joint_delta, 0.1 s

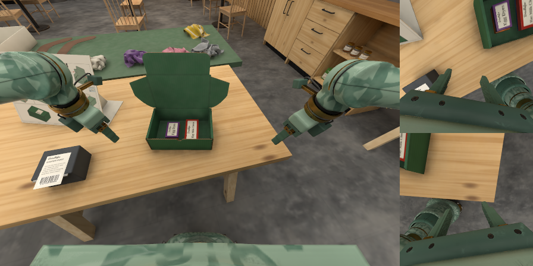R joints 113 67 -108 127 112 -87 55, 425 -267 164, 14 11 -98, 50 -86 -2, 69. L joints 106 68 -98 125 117 -99 57, 429 291 172, 11 -2 -99, -51 -86 -3, 67. Torso joints 282. Base. Head 0 53. Camera 163 0 528, 60 0 -80, 0 -100 0

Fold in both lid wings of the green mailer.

R468436555398540553297500 L498434537384553482314500 B500500500 E499500
